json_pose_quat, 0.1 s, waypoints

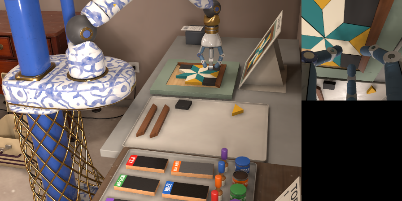R 481 356 876, 0 -12 -99, 93 -37 5, 39, tips 0 -28 146, 23 13 146, -24 14 146. Base. Camera 718 -1303 1594, -27 84 -46, 96 27 -7
{"arm": {"position": [0.481, 0.356, 0.876], "rotation": [0.050, 0.827, 0.559, -0.032], "gripper": 0.039, "thumb": [0.000, -0.028, 0.146], "index": [0.023, 0.013, 0.146], "middle": [-0.024, 0.014, 0.146]}, "base": [0.000, 0.000, 0.000]}

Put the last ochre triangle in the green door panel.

{"arm": {"position": [0.532, 0.259, 0.876], "rotation": [0.042, 0.810, 0.584, -0.027], "gripper": 0.041, "thumb": [0.000, -0.029, 0.147], "index": [0.025, 0.014, 0.147], "middle": [-0.025, 0.014, 0.147]}, "base": [0.001, 0.000, 0.000]}
